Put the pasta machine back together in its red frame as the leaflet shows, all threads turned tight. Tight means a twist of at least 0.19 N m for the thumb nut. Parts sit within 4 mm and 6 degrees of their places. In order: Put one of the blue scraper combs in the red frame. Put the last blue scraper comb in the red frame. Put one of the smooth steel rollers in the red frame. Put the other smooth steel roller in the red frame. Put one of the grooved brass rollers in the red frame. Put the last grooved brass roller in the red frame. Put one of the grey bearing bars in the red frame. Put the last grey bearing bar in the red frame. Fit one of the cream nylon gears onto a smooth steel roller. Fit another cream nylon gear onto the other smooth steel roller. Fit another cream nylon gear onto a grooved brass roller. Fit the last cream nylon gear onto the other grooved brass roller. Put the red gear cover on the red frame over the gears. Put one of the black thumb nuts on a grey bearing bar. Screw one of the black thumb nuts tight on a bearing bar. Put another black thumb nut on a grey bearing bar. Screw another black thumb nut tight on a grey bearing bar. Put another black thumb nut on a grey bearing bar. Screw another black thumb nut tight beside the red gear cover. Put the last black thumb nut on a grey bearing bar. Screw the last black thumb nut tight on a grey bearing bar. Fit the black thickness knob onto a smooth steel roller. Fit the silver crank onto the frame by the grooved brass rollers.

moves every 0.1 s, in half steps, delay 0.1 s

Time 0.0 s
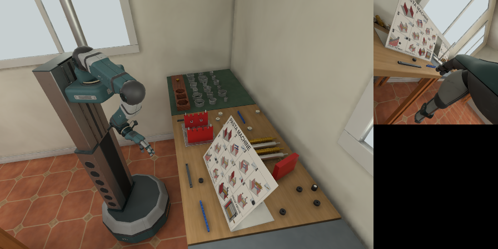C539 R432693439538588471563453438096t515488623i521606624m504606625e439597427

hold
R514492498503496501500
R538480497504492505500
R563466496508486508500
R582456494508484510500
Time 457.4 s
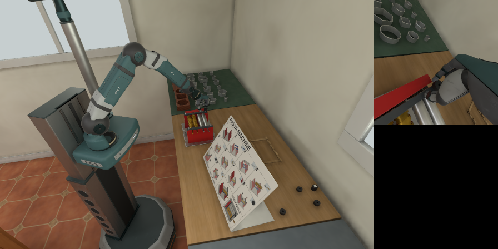C539 R513684517500600500582500558015t516528624i517573626m507544574e440570460

R547502470i499491499
R533500506i500493499
R515502536500496500500i500498499
R493500548500492500500
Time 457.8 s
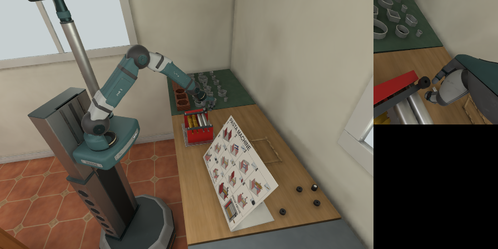C539 R521684515500600500584500554012t515528624i515565625m507544574e444573459

R472498548500490500500i499501500
R457498539500490500500t508504500
R455500524t511509500i500501501
R467500491
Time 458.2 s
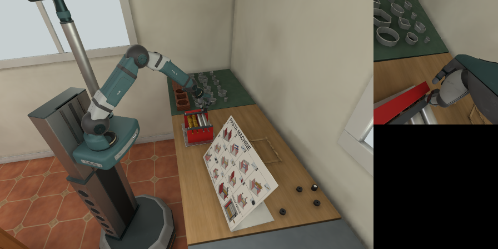C539 R515684523500600500580501560015t514525624i515566625m507544574e442574463

R483498462500504500500t500502500
R508498450500508500500t498499500
R528502450500512500500
R546502458500510500500i499497499
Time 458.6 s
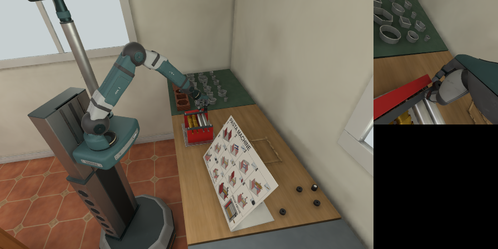C539 R513684517500600500582500558015t516528624i517572627m507544574e440570460

R547502470499508501500i499491498
R534500505500502500500i500493498
R515502536500496500500i500499500
R493500548500492500500
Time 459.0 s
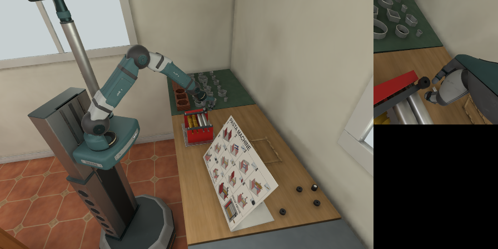C539 R521684515500600500584500555012t515527624i516565625m507544574e444573459

R472498548500490500500
R457498539501490499500t508505500
R455498524501494499500t510509500
R467500491t506507499
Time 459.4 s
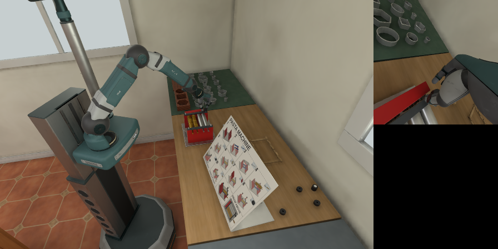C539 R515684523500600500580500560015t514525625i516566626m507544574e442574463

R483500462500504500500t501502500
R510498449500508500500t499500500
R530500448499512501500t498499500
R546502458499512501500
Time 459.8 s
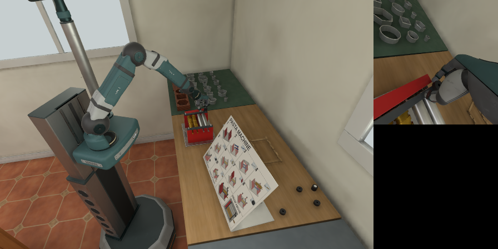C539 R515684516500600500582500557016t516528624i517574627m506544574e441571459

R546502472t499499500i499491498
R533500506i499494499
R515500536500496500500i500499500
R493500548500492500500
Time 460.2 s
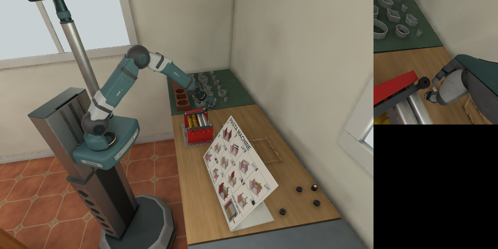C539 R521684515499600500584500554012t515527624i515565625m507544574e444573459

R472498548501490499500i500501500
R457498539501490499500t508505500
R455500524501492499500t510510499
R469500490500498500500
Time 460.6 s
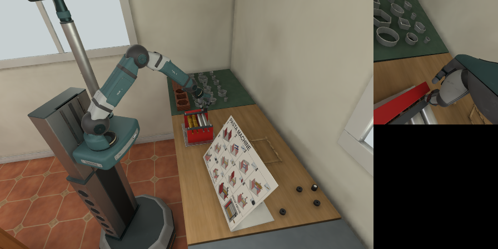C539 R514684523500600500580500561013t515527625i515566625m507544574e441573463

R483500462501504501500t501501500
R508498450501510501500t499499500
R528502450500512500500
R547502456499510501500
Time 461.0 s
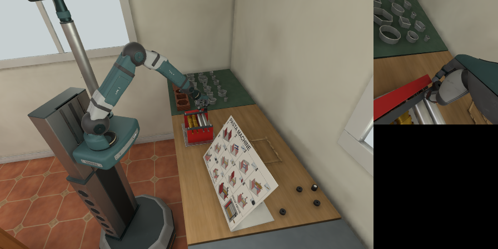C539 R513684517500600501582500557015t516528624i517572626m507544574e440571461

R547502470499508501500i499491499
R533498506500502500500t499500500
R515500536499496499500i500498500
R493500548500492500500
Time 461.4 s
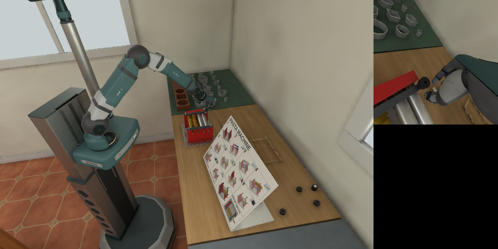C539 R521684515500600500584500554012t515528624i515566625m507544574e444573459

R472500548500490500500i500501500
R457500539501490499500t508504500
R454500528501492499500t511509500
R472500509
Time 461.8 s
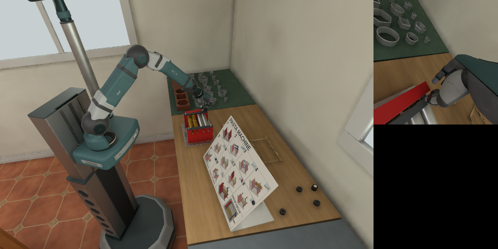C539 R515684523500600500580500560015t514525624i515566626m507544574e442574463

Rt501502500
R499498499t499500500
R500500500t498499500
R498500496
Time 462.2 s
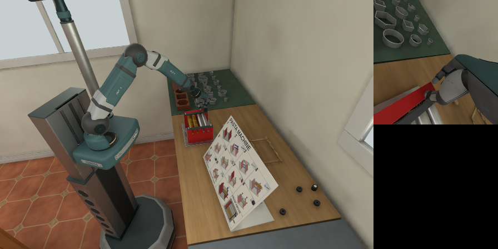C539 R513684523500600500579500561012t516528624i515566626m507544574e440572463

R495500479500502500500
R498498462500506500500
R511498450500508500500
R528500450500510500500
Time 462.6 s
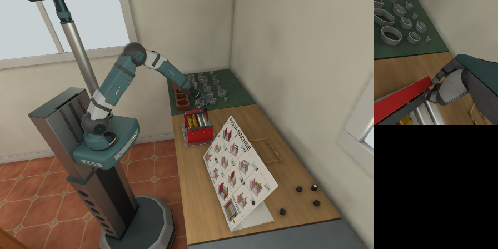C539 R512684518500600500581500559013t515528624i516567626m507544574e440571461

R544502456499510501500i499496499
R547502473499508501500i499490498
R534500508500502500500
R515500536500496500500i500499500
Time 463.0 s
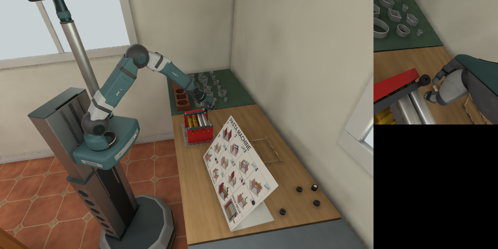C539 R521684513500600500584500554012t515527624i515566625m507544574e443572459

R490500548500492500500
R470498549501490499500
R457500539501490499500
R455500524t510509499
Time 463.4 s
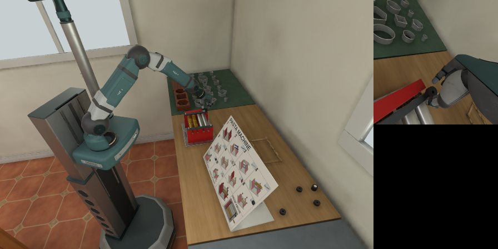C539 R518684521500600500581500559020t510520625i515566625m507544574e443574462

R469500490
R485498461500504500500t501502500
R510498449500508500500t499500500
R528502450499512501500
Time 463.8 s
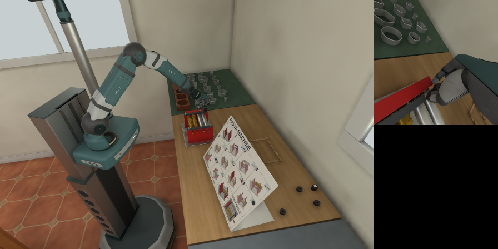C539 R512684518500600500581500559012t516528624i516567626m507544574e440571461

R546502458499510501500t499499500
R546502472500508500500i499491498
R533500506500502500500i499494499
R515500536500496500500i500499500
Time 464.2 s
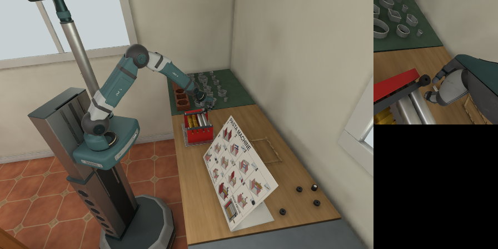C539 R520684513500600500584500554012t515527624i515566625m507544574e443572459

R493500548500492500500
R472498548500490500500i500501500
R457500539501490499500t508505500
R455500524501494499500t510510500
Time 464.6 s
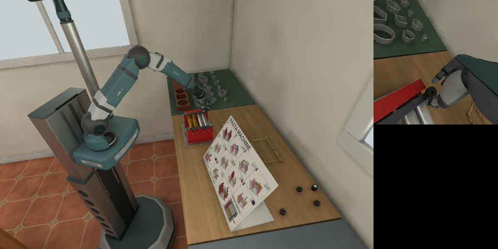C539 R518684521500600500581501559020t510520625i515566625m507544574e443574462

R469500490
R483498462500504500500t500501500
R508498450500508500500
R528502450499512501500
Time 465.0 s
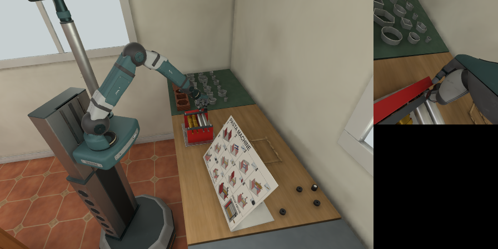C539 R512684518500600500581500559012t517528624i515567625m507544574e440571461

R546502458499512501500
R547502470i499491499
R534500505i500494499
R515500536500496500500i500498500
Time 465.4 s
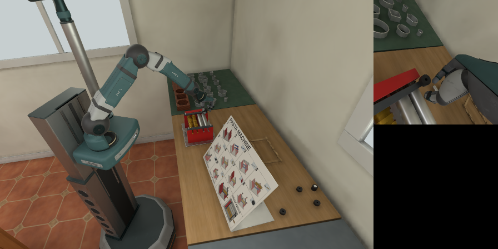C539 R521684512500600500584500554012t516528624i515567625m507544574e443572459

R492500550500492500500
R470498549501490499500i500501500
R457498539501490499500
R455500524t510510499
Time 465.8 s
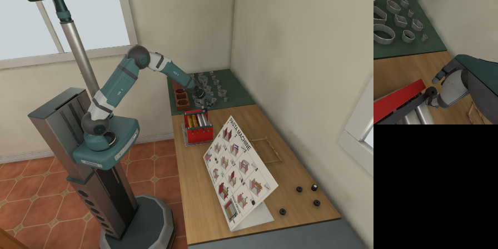C539 R517684521500600500581500559020t510520625i515566625m507544574e443574462

R469500490
R485498461500504500500t501501500
R510498449500508500500t499499500
R528502450499510501500
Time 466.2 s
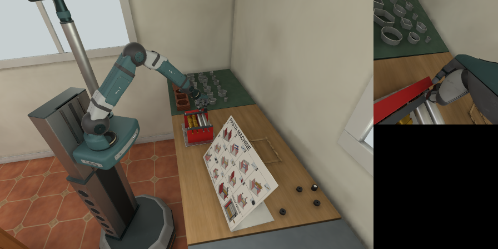C539 R512684518500600500581500559012t517528624i516567625m507544574e440571461

R547502456499510501500
R549502469500508500500t499500500i499492499
R535500500i499493499
R515500536500498500500i499498500
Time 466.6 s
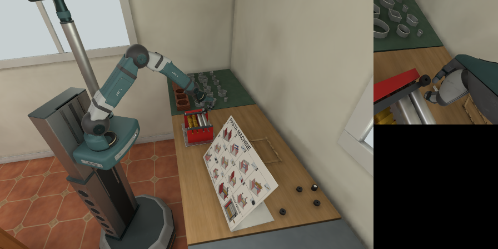C539 R521684512500600500584500554013t515527624i516567625m507544574e443572459

R492500550500492500500
R472498548500490500500i500501500
R456498538500490500500t508503500
R450500527500492500500t514505501
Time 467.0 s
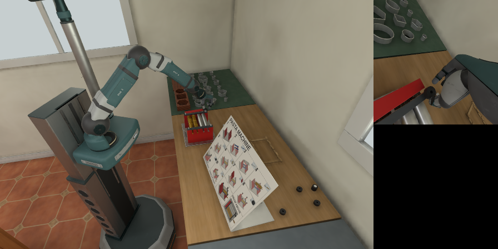C539 R519684520499600500581501559017t500522623i515566625m507544574e443574462

R465498497501498499500t517509500
R486500462500504500500t505503500
R511498445501510501500t500500501
R528500447500512500500t497499500
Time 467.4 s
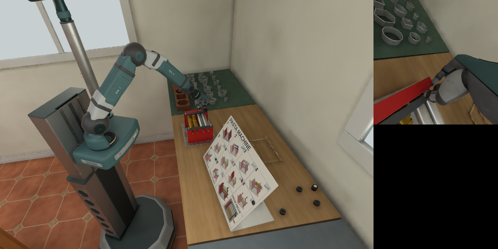C539 R512684519500600500580500559012t518529624i515567625m507544574e440571461

R546502458500510500500
R553502465499508501500i498493499
R541500492i499492499
R516500532500498500500i500498500
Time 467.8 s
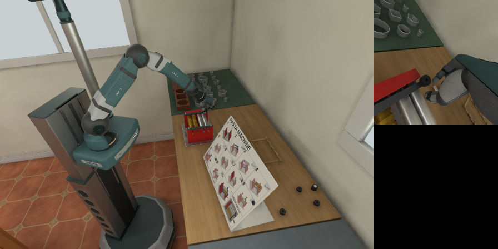C539 R521684512500600500584500554012t515528624i515567625m507544574e443572459

R489500553500492500500
R470498552501488499500i500501500
R457498539501490499500t508503500
R451500526500494500500t514507501
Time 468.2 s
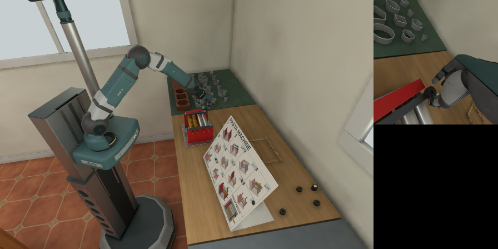C539 R518684520500600500581500559020t502520624i515566625m507544574e443574462

R466500495t513509500
R486500462500504500500t503503500
R513498446501510499500t499500500
R530500448500512500500t497499500
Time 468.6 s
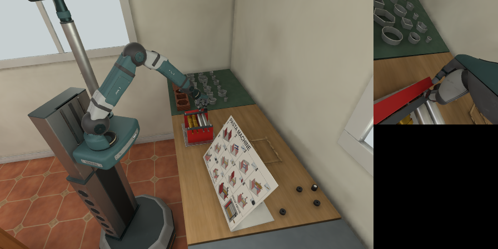C539 R512684518500600500581500559011t518529624i516566625m507544574e440571461

R547502456499512501500
R557502460
R544502489t499499500i497493499
R516498532501498499500i499498500
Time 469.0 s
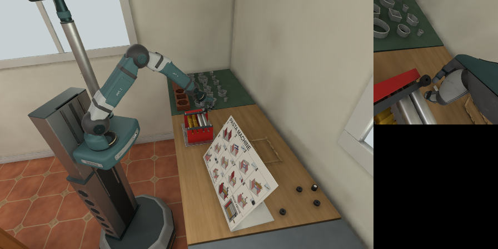C539 R521684512499600500584501554012t516528625i515567626m507544574e443572459

R488500554499492499500
R472498548500490500500
R474498516t508504500
R480498489501500499500t513507500
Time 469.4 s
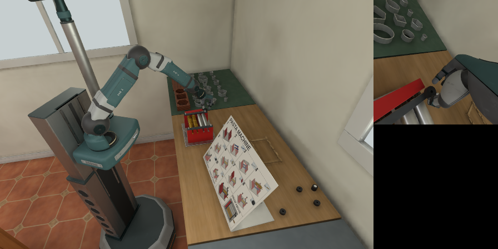C539 R518684520499600500581501558019t506521624i515566626m507544574e443574462

R491500483t513509500
R498500487500502500500
R503500494t500501500
R503500497t497499500
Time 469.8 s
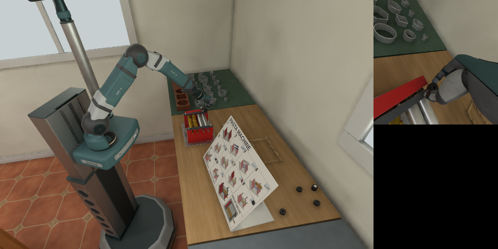C539 R517684518500600500582500558011t519529625i515566626m507544574e442572461

Rt496496500i500502500
R500500500496490496500
R499500501490480490500t499498500
R497500503485472486500t500499500
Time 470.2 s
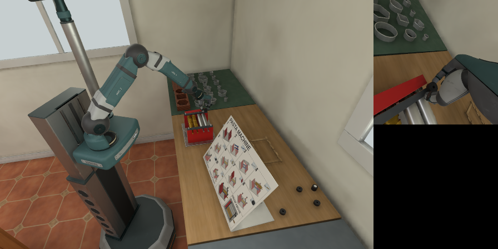C539 R517684518502600498579500561015t515526625i515568626m507544574e442572461

R497500503485472486500
R496502502485472486500
R496502502487474485500
R496500502487474485500
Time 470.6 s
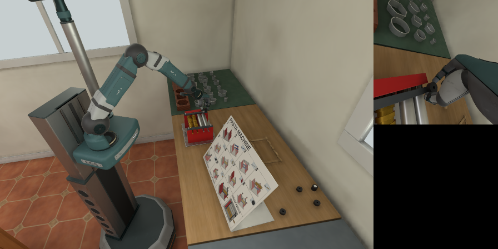C539 R517685518514598488565500576015t515525625i515568626m507544574e441572461

R496500502488474483500
R496500502488474481500
R494502500488474481500
R494502500489474479500
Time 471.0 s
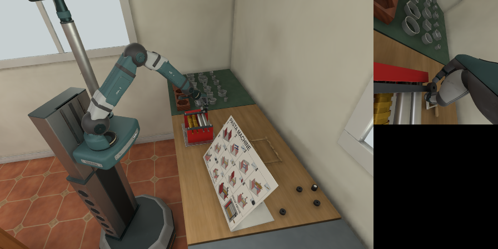C539 R517685518530594484549499587015t515525625i515568626m507544574e440572462

R494502500489476479500
R494502500491478480500
R496502499492482482500
R499502499494490489500
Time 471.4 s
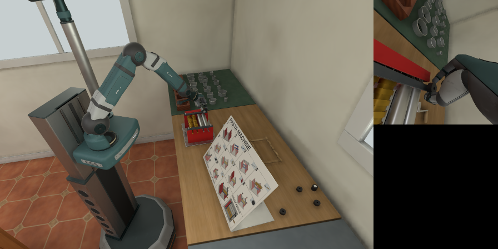C539 R516685518546587484533500594015t515525625i515568626m507544574e439571462

R499500499498496496500
hold
hold
R500500500t500506500i500494500
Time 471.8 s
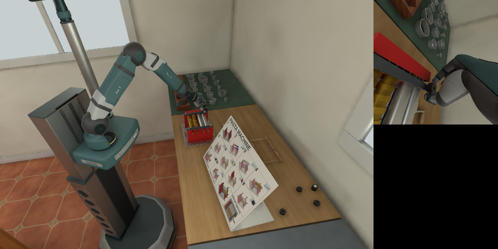C539 R516685518550585485530500595015t515525625i515568626m507544574e439571462

hold
Rt500506500i501493500
Rt500500499i501495500
Rt501513496i502486495m500500499
Rt503526490i505474489m500500497
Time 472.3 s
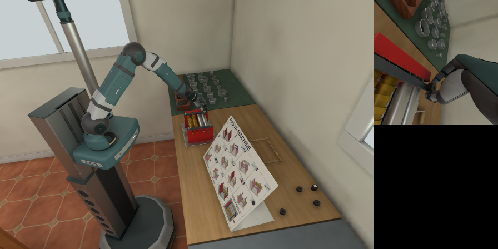C539 R516685518550585485530500595010t515528625i515563626m507544574e439571462

R500500500500502503500t504536485i506467483
R501498499503508508500m500500497
R504498498506516517500m500500497
R504498498509522522500i506468484m500500497
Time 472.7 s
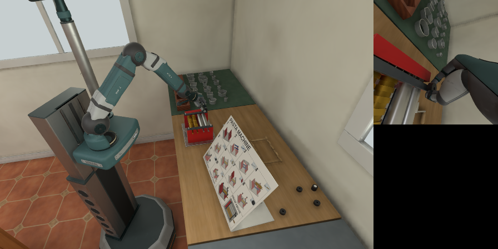C539 R516685518545588484534500594008t514530624i516561625m507544571e440571462

R504498498511526524500t505535485m500500497
R504498498511526521500
R506498497510524518500t508535484m500500497
R503498497506514511500
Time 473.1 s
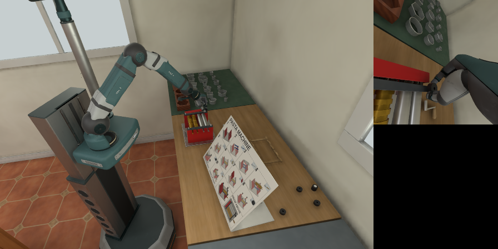C539 R516685518530594484548500587008t511530624i516561625m507544568e440572462

R503498497m500500497
hold
Rt511535485m500501498
hold
hold
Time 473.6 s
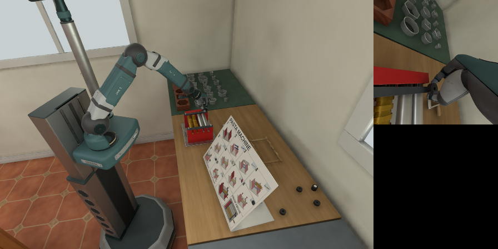C539 R516685518524596485554500584008t511529624i516561625m507545564e441572462

R503498494
Rt512535484m500500499
hold
R503498494
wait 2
R504498496503510506500
R505498494506516511500t512536484i505469485
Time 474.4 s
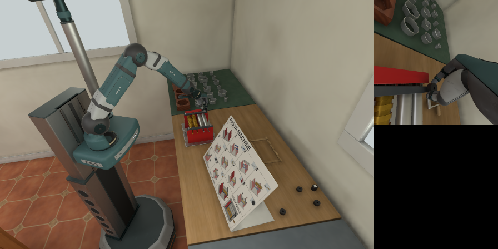C539 R516685518524596485554500584008t512529624i516561625m507545563e441572462

R505498494509520514500
R505498494509520511500
hold
R503498494503506503500t515536484i505469485
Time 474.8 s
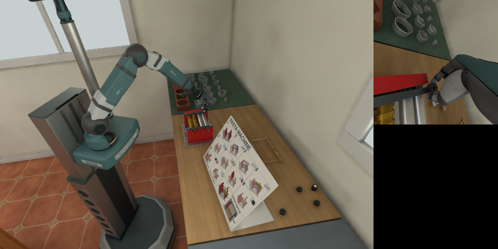C539 R517685518514598488564500577008t511529624i518560625m507545563e441572462

hold
hold
R504498493502506504500t515536484i506470486
R504498493504510507500
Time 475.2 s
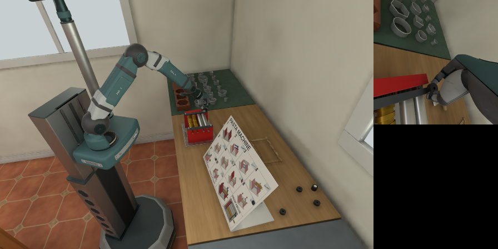C539 R517685518514598489565500576008t511529624i515561625m507545563e441572462

R504498493504514507500
R504498493506512505500
R504498493504508504500t516536483
hold
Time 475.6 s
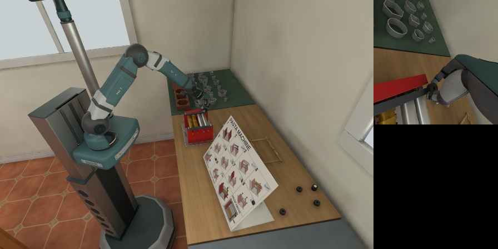C539 R517685518509599491570500571008t512529624i516561625m507545563e442573462

hold
Rt512528490i504477490
Rt504510498i501492498
Rt499499500i499501500
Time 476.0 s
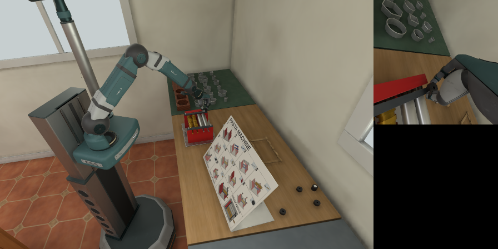C539 R517684518509599491571500570009t513529624i519561626m507545563e442573461

R500500497t499496500i498503500
Rt500495499i499504499
Rt502494499i498507499m500499505
Rt502497500i497507499m500499506
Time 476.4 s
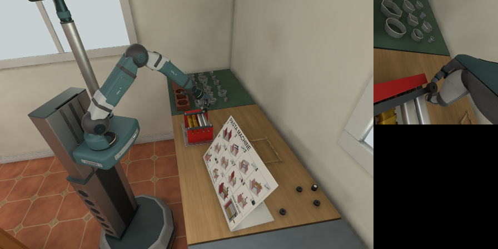C539 R517684518508599492571500570016t513524624i516566625m507544564e442573461

Rt502499500i498504500m500500506
R500496500t502501500i500501500m499500506
R501478499i500499500m499500505
R500460494500502500500m500499504
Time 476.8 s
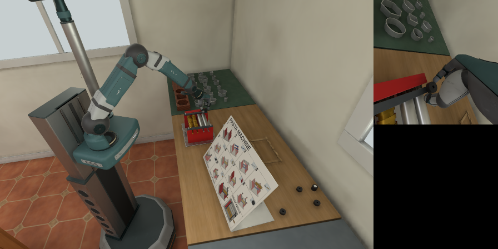C539 R517684517508599491571500570019t515523624i515571625m506544571e442572461

R498452476500504500500m500500502
R494456451499504499500i500499500m500500502
R491472422497506497500
R486490401497510497500
